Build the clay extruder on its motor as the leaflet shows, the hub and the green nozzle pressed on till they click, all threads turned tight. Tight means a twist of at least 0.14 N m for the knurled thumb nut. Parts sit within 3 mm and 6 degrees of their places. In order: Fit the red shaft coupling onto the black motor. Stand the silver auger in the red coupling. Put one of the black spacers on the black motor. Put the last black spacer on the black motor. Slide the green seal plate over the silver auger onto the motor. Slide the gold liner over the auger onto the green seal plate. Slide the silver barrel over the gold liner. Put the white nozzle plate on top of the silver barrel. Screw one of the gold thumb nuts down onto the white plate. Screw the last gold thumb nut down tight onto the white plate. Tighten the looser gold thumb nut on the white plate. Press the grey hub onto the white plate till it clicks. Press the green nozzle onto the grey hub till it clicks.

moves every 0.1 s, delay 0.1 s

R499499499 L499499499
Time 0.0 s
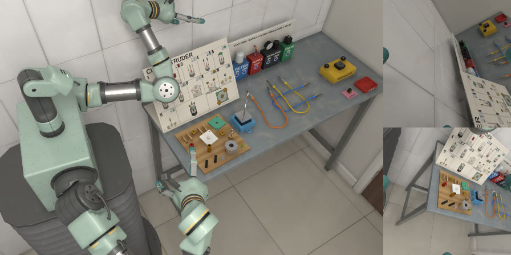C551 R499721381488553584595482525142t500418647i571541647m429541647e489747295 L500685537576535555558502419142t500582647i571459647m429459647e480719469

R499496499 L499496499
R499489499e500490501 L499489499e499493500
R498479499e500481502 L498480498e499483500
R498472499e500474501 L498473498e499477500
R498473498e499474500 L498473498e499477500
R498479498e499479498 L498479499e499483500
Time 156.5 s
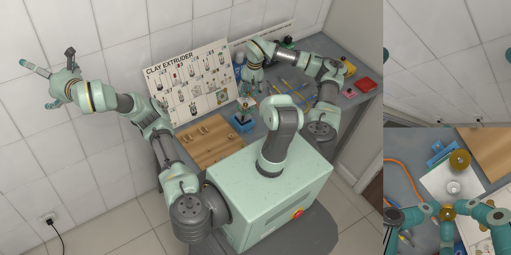C551 R565766511500600500418500558021t500482647i516509647m483509647e629714482 L402674433431535563568502573142t500582647i571459647m429459647e473708426

Ri502501500
R499497499500496500500m501500501
R500495498500476500500m501501501
R500493498500452500500
R500493498501435500500
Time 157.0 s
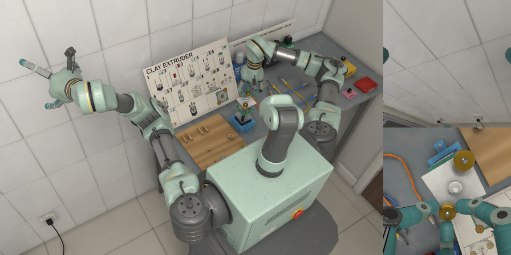C551 R565766511500600500410500544025t500480647i518510647m482510647e629713482 L402674433431535563568502573142t500582647i571459647m429459647e473708426

R500496498500429500500
R500498499500428500500
R500498499500428500500
R500498499500428500500
R500498498500428500500
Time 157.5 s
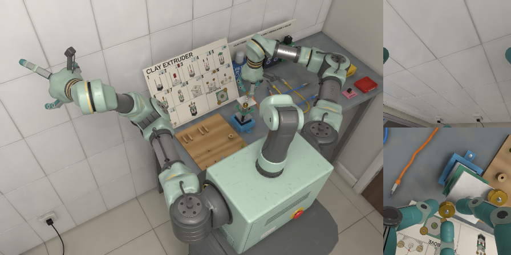C551 R565765511500600500419500442025t500480647i518510647m482510647e630708482 L402674433431535563568502573142t500582647i571459647m429459647e473708426

R500499498500428500500
R500498498500428500500e498488502
R500498499500427500500
R500498498500427500500
R499499498500428500500
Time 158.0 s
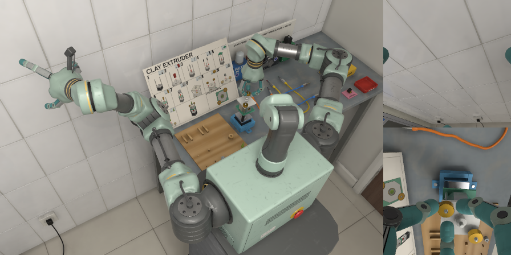C551 R566764511500600500516500401025t500480647i518510647m482510647e630703482 L402674433431535563568502573142t500582647i571459647m429459647e473708426

R499499498500428500500
R499498499500428500500
R500498499500428500500
R500498499500428500500
R500498498500428500500
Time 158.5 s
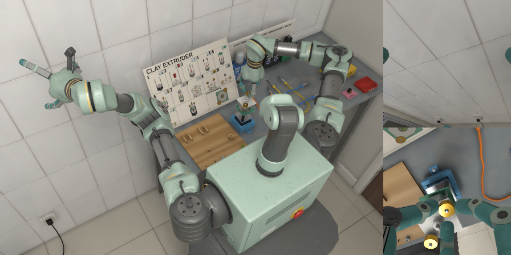C551 R566765511500600500598500480025t500480647i518510647m482510647e630698483 L402674433431535563568502573142t500582647i571459647m429459647e473708426

R500498498500427500500
R500498498500427500500
R500498498500428500500
R499498498500428500500
R499498498500428500500
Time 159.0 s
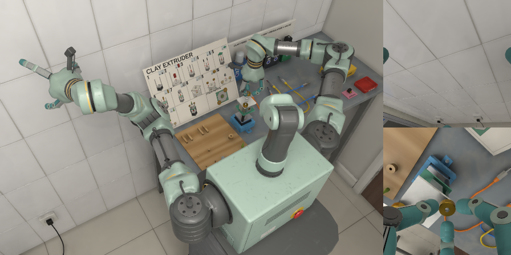C551 R566765511500600500570500572025t500480647i518510647m482510647e630696482 L402674433431535563568502573142t500582647i571459647m429459647e473708426

R499499499500428500500
R500499499500428500500
R500499499500430500500e494489501
R500501498500441500500
R500503498500456500500t500504500i496498500m504498500
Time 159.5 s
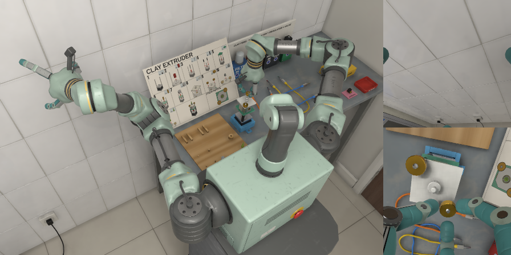C551 R566765511500600500461500592025t500480647i518510647m482510647e629691482 L402674433431535563568502573142t500582647i571459647m429459647e473708426

R500502498500475500500t500505500m504497500
Rt500505500i496497500m505497500
Rt500505500i500500499m501500500
Rt500502499i496498498m504498498
R500499498500501500500t500505497i492495496m508496496
Rt500508495i488492494m512493493
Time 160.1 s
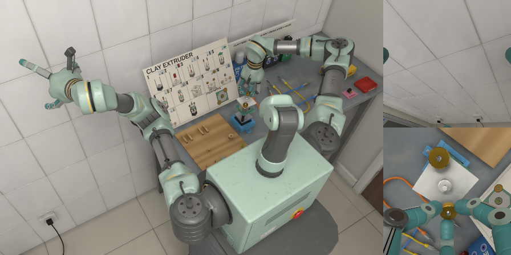C551 R566766511500600500442500581018t500485647i516510647m485508647e629691482 L402674433431535563568502573142t500582647i571459647m429459647e473708426

hold
R500499498500504500500
R500499498500525500500t500504498i493496497m507497497
R500500498500549500500t500503499
R500502498500566500500m505497498
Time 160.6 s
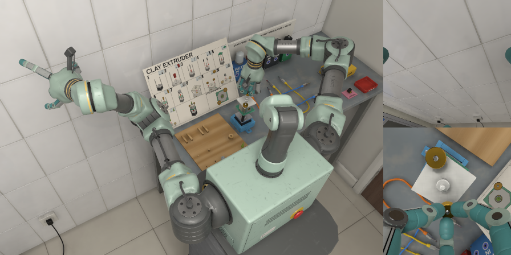C551 R565765511499600500456499590008t500490644i512506645m489507645e629691482 L402674433431535563568502573142t500582647i571459647m429459647e473708426

R500502498500572500500t500501500i494498497m506497497
R500502498500574500500i493497497m507496497
R500502498499574500500t500503499i492497496m508495496
R501502498499574500500
R501502498500574500500
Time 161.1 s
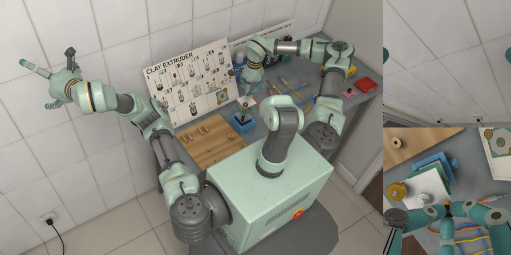C551 R565765511500600500559500581008t500490644i512505645m489506645e629695482 L403674433431535563568502573142t500582647i571459647m429459647e473708426

R501502498500574500500
R500502498500574500500
R500502498500574500500
R500502498500574499500
R501502498500574500500
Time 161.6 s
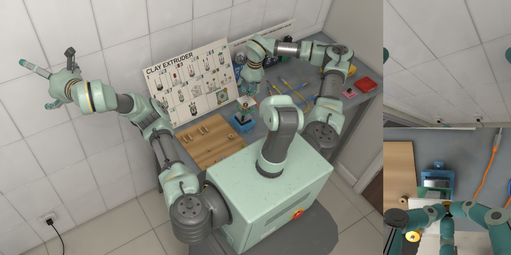C551 R565765511499600500600501494008t500490644i512505645m489506645e630698482 L402674433431535563568502573142t500582647i571459647m429459647e473708426

R501502498500574500500
R501502498500574500500
R501502498499574500500
R501502498499574500500e497508502
R501502498499574500500
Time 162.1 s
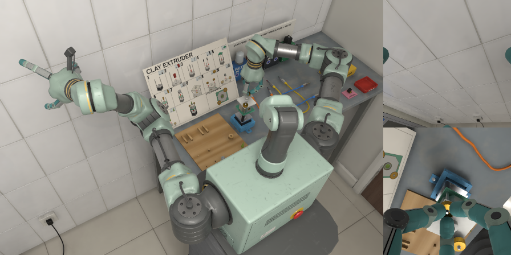C551 R565765511499600501538501407008t500490644i512505645m489506645e630703482 L402674433431535563568502573142t500582647i571459647m429459647e473708426

R500502498500574499500
R500502497500574499500
R501502497500574500500
R501502498499574500500
R501502498499574500500
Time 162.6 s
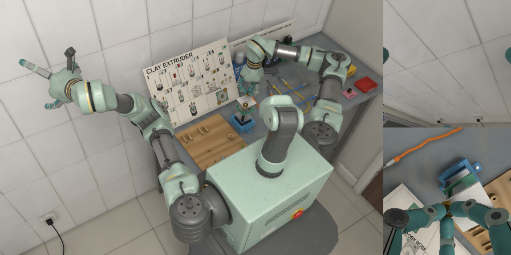C551 R565765511500600501433501425008t500490644i512505645m489506645e630706482 L402674433431535563568502573142t500582647i571459647m429459647e473708426

R500502498499574500500
R500502497500574500500
R500502497500571500500
R500502497500556500500t500499500i495499498m505498498
R500502497499538500500t500494501i501502500m498501500
